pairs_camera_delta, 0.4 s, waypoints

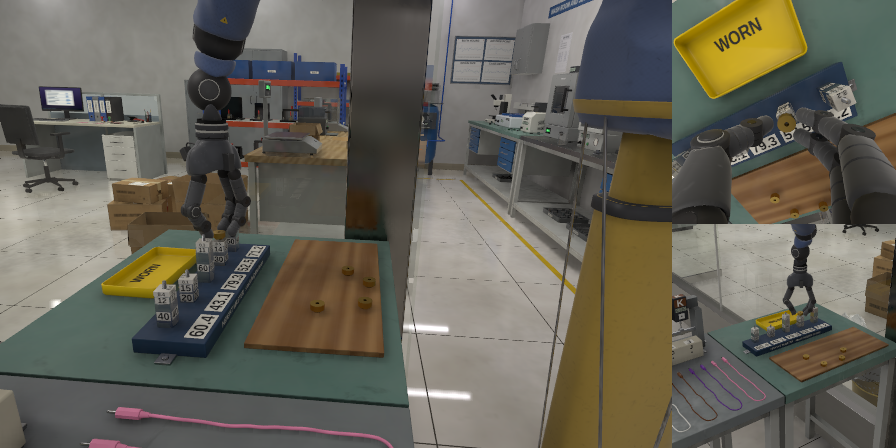R -238 7 830, -3 95 30, 56 -23 80, 27, tips 0 -25 177, 15 25 178, -15 24 178. Base. Camera 373, 3 -95 -31

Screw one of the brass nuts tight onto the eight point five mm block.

position x=+2 y=+0 z=+0 rotation rx=+1.3 ry=-42.8 rz=-13.8 grip=-1 thumb thumb_x=+0 thumb_y=+0 thumb_z=+0 index index_x=+0 index_y=+0 index_z=+0 middle middle_x=+0 middle_y=-1 middle_z=+0 | base forward=+0 left=+0 turn_left=+0.0
